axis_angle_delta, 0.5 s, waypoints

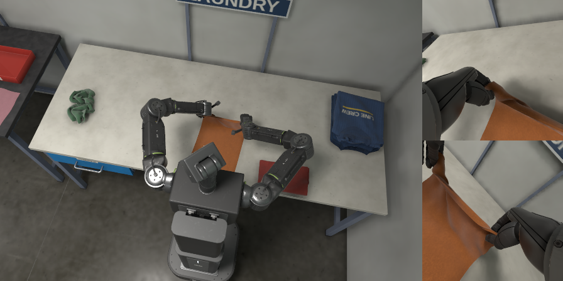R 578 -98 909, 21 5 -98, 95 21 22, 0, tips 14 36 103, 14 49 105, 4 47 104, -10 42 102, -23 44 92. L 598 107 909, 6 -32 -95, -65 -73 20, 0, tips 11 -49 98, 18 -46 105, 3 -44 104, -11 -41 102, -24 -42 92. Base. Camera -344 -64 2467, 45 7 -89, 19 -98 2

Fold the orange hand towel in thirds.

right position: -4.6 0.4 0.6; rotation: 0.13 -0.99 -0.01 1.5; thumb: 0.3 2.4 -1.3; index: 0.3 -1.7 -0.7; middle: 0.0 -0.7 -0.3; ring: 0.0 0.0 0.0; little: 0.0 0.0 0.0
left position: -4.6 0.5 0.6; rotation: 0.08 1.00 0.05 0.2; thumb: 0.5 -1.1 -0.7; index: -0.1 1.5 -0.7; middle: 0.1 0.6 -0.3; ring: 0.0 0.0 0.0
base: 0.0 0.0 0.0
